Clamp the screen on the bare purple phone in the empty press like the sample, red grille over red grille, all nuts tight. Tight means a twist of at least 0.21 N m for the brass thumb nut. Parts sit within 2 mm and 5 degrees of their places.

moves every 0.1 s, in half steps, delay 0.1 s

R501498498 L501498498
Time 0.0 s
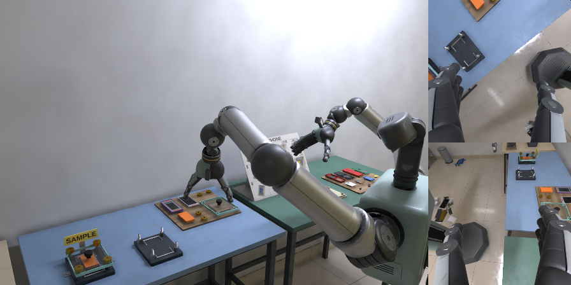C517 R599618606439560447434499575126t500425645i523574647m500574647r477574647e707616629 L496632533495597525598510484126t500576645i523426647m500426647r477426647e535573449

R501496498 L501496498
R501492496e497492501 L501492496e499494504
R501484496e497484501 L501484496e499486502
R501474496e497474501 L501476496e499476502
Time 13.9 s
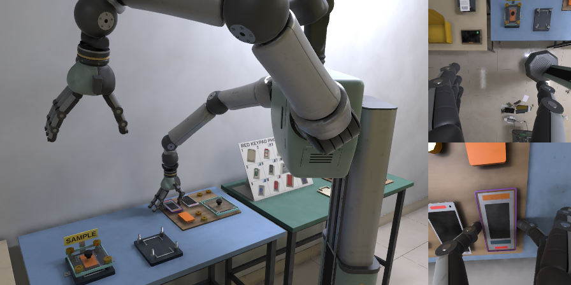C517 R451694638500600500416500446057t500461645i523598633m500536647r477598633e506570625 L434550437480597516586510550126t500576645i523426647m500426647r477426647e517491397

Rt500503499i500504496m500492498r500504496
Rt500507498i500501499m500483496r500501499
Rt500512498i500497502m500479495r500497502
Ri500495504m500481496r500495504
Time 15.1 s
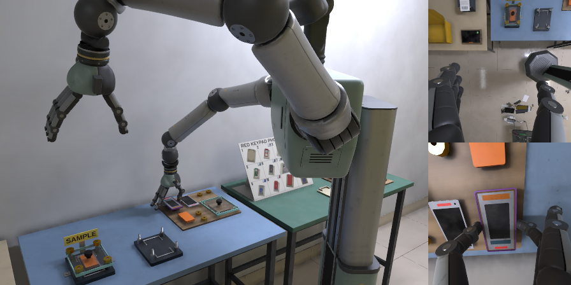C517 R451689638500600500416500446055t500462645i523587641m500534646r477587641e507567627 L434550437480597516586510550126t500576645i523426647m500426647r477426647e517491397

R499432463
R499444431
R496468404
R496488392e473498481
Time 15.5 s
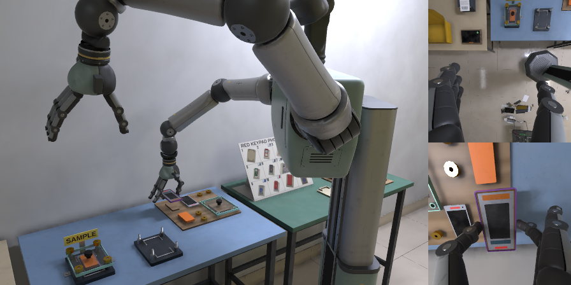C517 R451677628500600500416500446055t500462645i523587641m500534646r477587641e510558632 L434550437480597516586510550126t500576645i523426647m500426647r477426647e517491397

R497498385e466498472
R495498389502500501500
R496498387
R498498388500498500500
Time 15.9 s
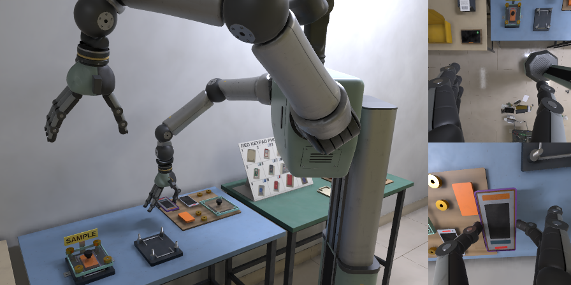C517 R449676604500600501416500445055t500462645i523587641m500534646r477587641e505557627 L434550437480597516586509550126t500576645i523426647m500426647r477426647e517491397

R498498388
R496498387e452510445
R496498387
R493498388500500500500
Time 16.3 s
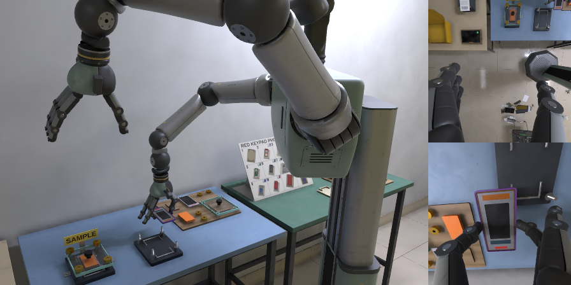C517 R448676580500600501417501445055t500462645i523587642m500534646r477587642e496560618 L434550437480597516586510550126t500576645i523426647m500426647r477426647e517491397

R496502392
R497512400
R499530431e467528434
R500548460
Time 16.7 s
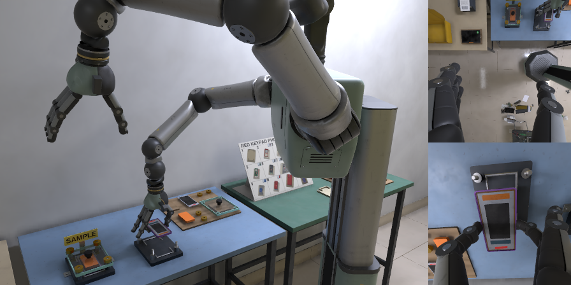C517 R447678558500600501417501445055t500462645i523587642m500534646r477587642e488564605 L434550437480597516586510550126t500576645i523426647m500426647r477426647e517491397

R502554484
R503548497
R501528503
hold
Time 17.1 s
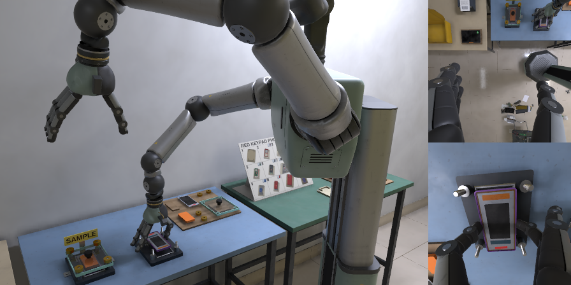C517 R447690554501600501416501445055t500462645i523587642m500534646r477587642e486571597 L434550437480597516586510550126t500576645i523426647m500426647r477426647e517491397

hold
hold
hold
R502498501502500501500
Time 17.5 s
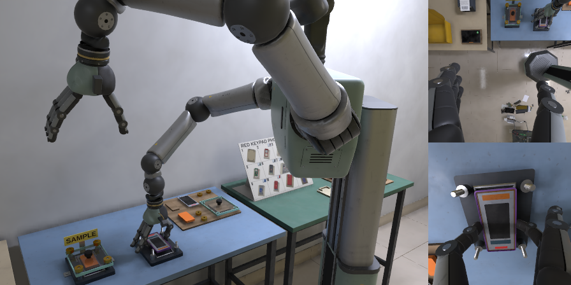C517 R447690554500600501417501445055t500462645i523587641m500534646r477587641e486571597 L434550437480597516586510550126t500576645i523426647m500426647r477426647e517491397

R503498503
hold
hold
hold
R504508501
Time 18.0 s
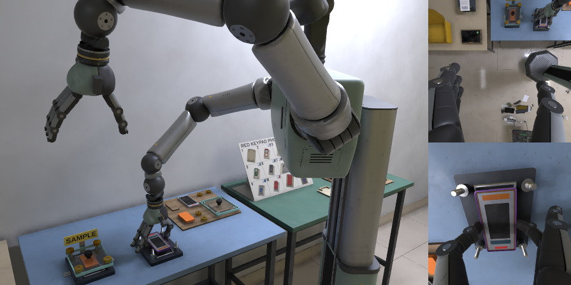C517 R447690554500600502417501445055t500462645i523587641m500534646r477587641e486571597 L434550437480597516586510550126t500576645i523426647m500426647r477426647e517491397

R506516500
R508518501498500499500
R504512500
R502504501500500500500
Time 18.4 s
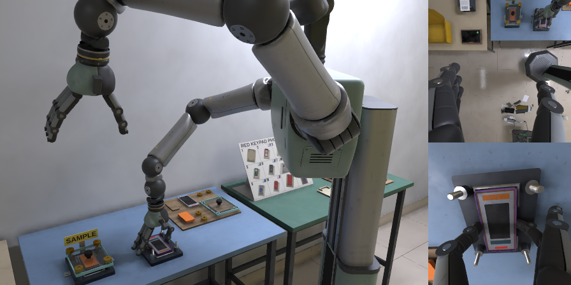C517 R448693554500600501417501445054t500462645i523587641m500534646r477587641e486573596 L434550437480597516586510550126t500576645i523426647m500426647r477426647e517491397

hold
hold
hold
hold
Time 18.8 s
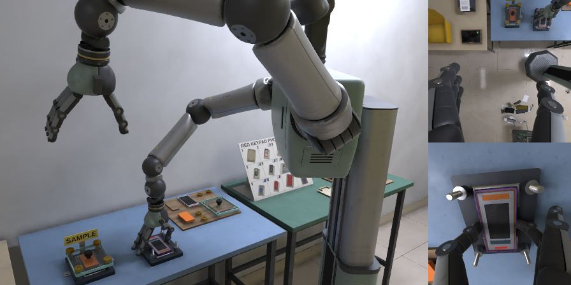C517 R448693554500600501417501445054t500462645i523587641m500534646r477587641e486574596 L434550437480597516586510550126t500576645i523426647m500426647r477426647e517491397

R501502503
hold
R501504503t500510499i500501499m500486498r500501499
Rt500503500m500495500
Rt500499500i500501500m500501500r500501500
Ri500502499r500502499
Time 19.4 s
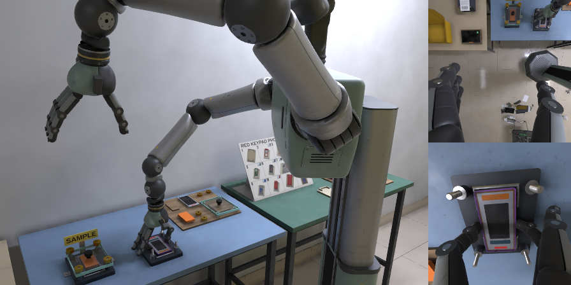C517 R447693554500600501417500445056t500460645i523585643m500533646r477585643e486574596 L434550437480597516586510550126t500576645i523426647m500426647r477426647e517491397

Rm500502500
Rt500500499m500502501
Rt500498500m500505501
Rt500494500i500505497m500511501r500505497
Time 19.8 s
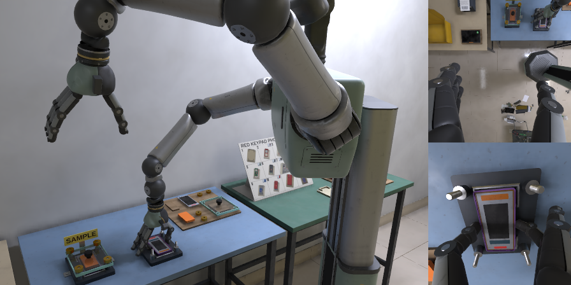C517 R447693554500600501417501445058t500458645i523587641m500534645r477587641e486574596 L434550437480597516586510550126t500576645i523426647m500426647r477426647e517491397

Ri500507495m500513501r500507495
Rt500496500i500511491m500514502r500511491
Rt500500499m500515502
Rt500501500i500507495m500516502r500507495
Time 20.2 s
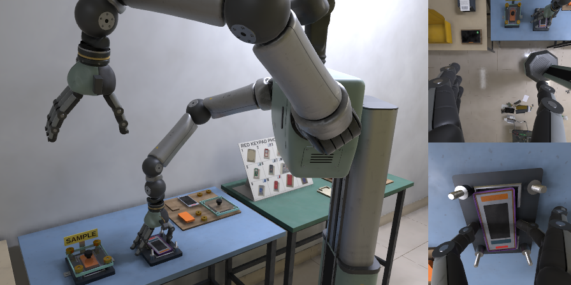C517 R448693555500600501417501445065t500454645i523592638m500536645r477592638e487574596 L434550437480597516586510550126t500576645i523426647m500426647r477426647e517491397

Rm500517501
Rt500501500m500517501
Ri500505496m500518501r500505496
Ri500505495m500518501r500505495
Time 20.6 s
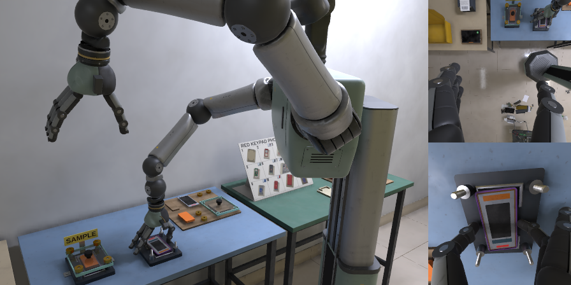C517 R448693555500600501417501445067t500455645i523598633m500539646r477598633e487574597 L434550437480597516586510550126t500576645i523426647m500426647r477426647e517491397

Rm500518500
Ri500503497m500518500r500503497
Rm500518500
Rm500517500
hold
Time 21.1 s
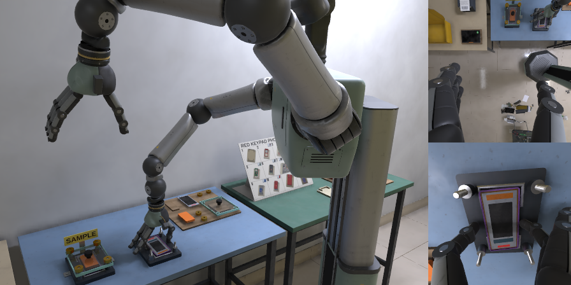C517 R448693555500600501417500445070t500455645i523599632m500543646r477599632e487574597 L434550437480597516586510550126t500576645i523426647m500426647r477426647e517491397

hold
R501500498i500504496r500504496
R501496498
R499496497m500509499
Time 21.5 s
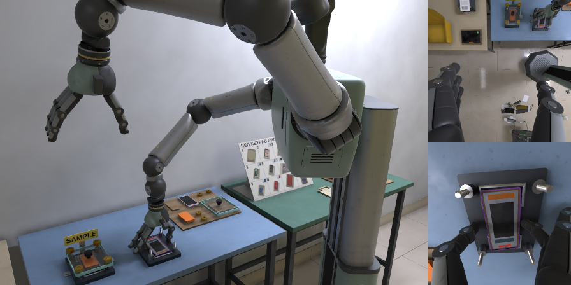C517 R448693555500600501417500445077t500455645i523600632m500550647r477600632e487573597 L434550437480597516586510550126t500576645i523426647m500426647r477426647e517491397

R502496494m500498500
R505496487500502500500m500488500
R507496481m500486500
R505498487500502500500m500489500
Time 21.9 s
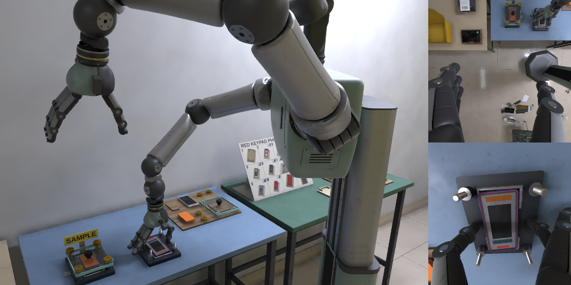C517 R448693553501600501416501445081t500456645i523600632m500554647r477600632e486574596 L434550437480597516586509550126t500576645i523426647m500426647r477426647e517491397

hold
hold
hold
R500498500t500497500i500503498m500498500r500503498
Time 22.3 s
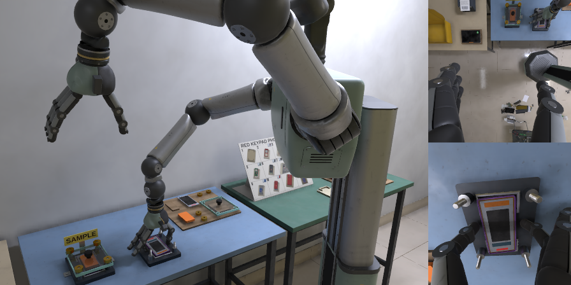C517 R448692551501600501416501446071t500455645i523600632m500544647r477600632e486574595 L434550437480597516586510550126t500576645i523426647m500426647r477426647e517491397

Rt500501500m500495500
R501498498t500504500
Rt500509500m500495500
Rt500505500m500495500
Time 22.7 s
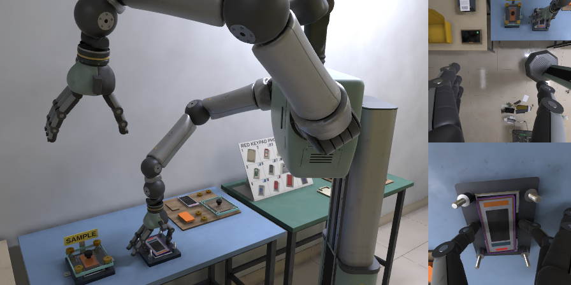C517 R448692551501600501416501446067t500455645i523602630m500540647r477602630e486574595 L434550437480597516586510550126t500576645i523426647m500426647r477426647e517491397

Rt500505500m500495500
Rt500505500m500496500
Rt500503500i500499501m500496500r500499501
Rt500506500i500494505m500492499r500494505
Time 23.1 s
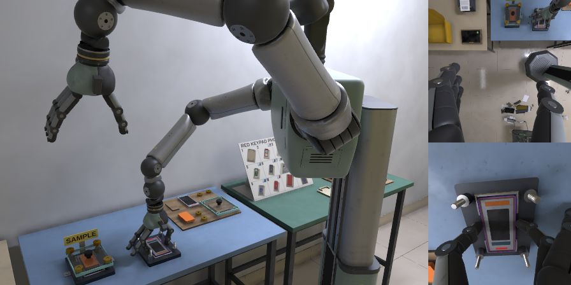C517 R448692551501600501416501446056t500462645i523602629m500536647r477602629e486574594 L434550437480597516586510550126t500576645i523426647m500426647r477426647e517491397

Rt500504499i500495504m500494499r500495504
Rt500501500i500499500m500499500r500499500
Rt500498500i500504497m500502500r500504497
hold
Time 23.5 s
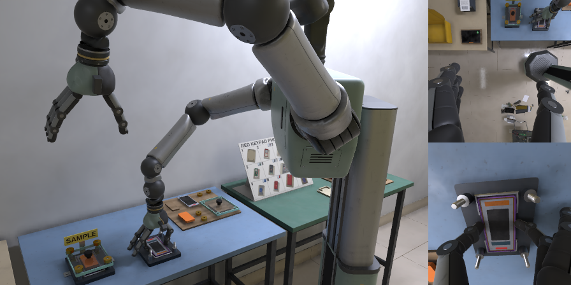C517 R448692551501600501416501446053t500464645i523598633m500534647r477598633e486574594 L434550437480597516586510550126t500576645i523426647m500426647r477426647e517491397

Rt500498500m500502500
Rt500497500m500502500
Rt500496500m500504500
Rt500494500m500507500
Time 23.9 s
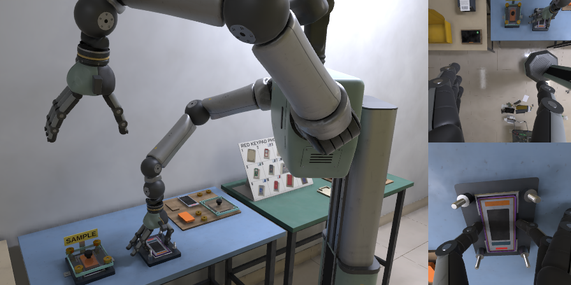C517 R448692551501600501416501446058t500461645i523603629m500537647r477603629e486574594 L434550437480597516586510550126t500576645i523426647m500426647r477426647e517491397

hold
Rm500504500
hold
hold
hold
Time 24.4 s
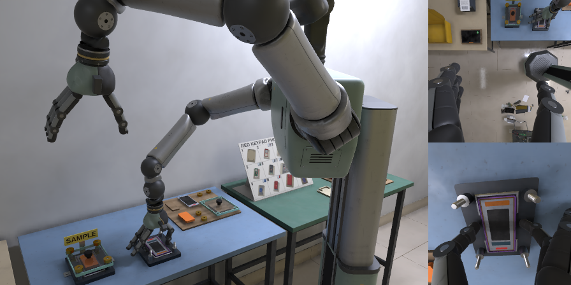C517 R448692551501600501416501446069t500456645i523602629m500543647r477602629e486574595 L434550437480597516586510550126t500576645i523426647m500426647r477426647e517491397

hold
R502484501
R502466501e495476507
R502450501e494466510
R504442506t500501500m500498500
R506436528t500503500m500495500
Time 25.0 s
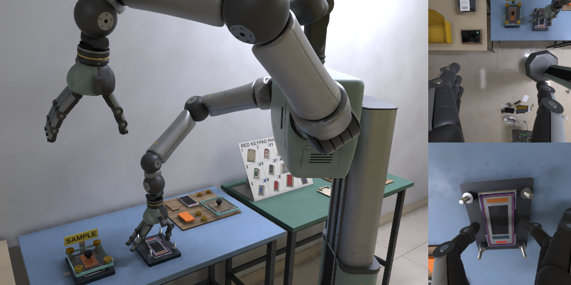C517 R448686551501600501416501446069t500456645i523602629m500543647r477602629e485570597 L434550437480597516586510550126t500576645i523426647m500426647r477426647e517491397

R513442554t500501500m500499500
R520464583t500503500m500496500
R523488597t500501500m500501500
R525498604497500501500t500501500e546484569
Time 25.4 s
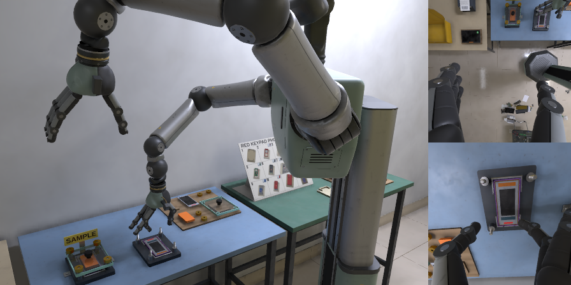C517 R450675562500600501416501446065t500457645i523602629m500540647r477602629e490562608 L434550437480597516586509550126t500576645i523426647m500426647r477426647e517491397

R523500601t500499500e547482563
R523498601e547486556
R525498602e547492550
R524498599e549490546
